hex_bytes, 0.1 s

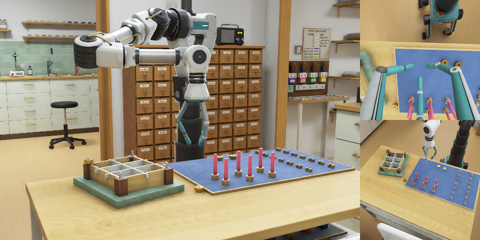R 58 296 1371, 0 100 0, 100 0 -3, 38, tips 0 -26 199, 22 12 199, -22 13 200. Base. Camera 1145, 0 16 99, 100 0 0

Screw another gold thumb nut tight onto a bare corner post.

8198768117FF8035ECC8C800800800800800800800800800800800800
